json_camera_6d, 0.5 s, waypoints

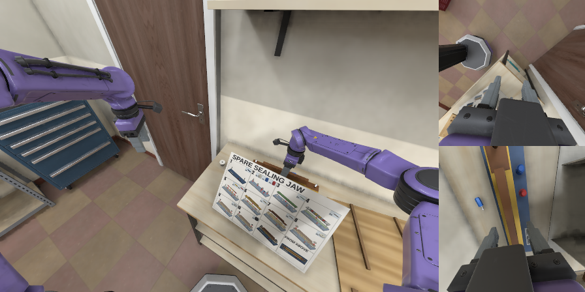R 332 116 733, 0 72 69, -51 59 -62, 62. L -278 -9 532, 0 72 69, -10 -69 72, 46. Base. Camera 707, 0 -72 -69
{"right": {"position": [0.332, 0.116, 0.733], "rotation": [0.859, 0.356, -0.369, -0.512, 0.591, -0.623], "gripper": 0.062}, "left": {"position": [-0.278, -0.009, 0.532], "rotation": [-0.995, 0.066, -0.071, -0.097, -0.689, 0.719], "gripper": 0.046}, "base": [0.000, 0.000, 0.000]}

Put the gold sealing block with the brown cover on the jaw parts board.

{"right": {"position": [0.332, 0.148, 0.764], "rotation": [0.859, 0.356, -0.369, -0.512, 0.591, -0.623], "gripper": 0.062}, "left": {"position": [-0.278, -0.009, 0.532], "rotation": [-0.995, 0.066, -0.070, -0.096, -0.685, 0.722], "gripper": 0.046}, "base": [0.000, 0.000, 0.000]}
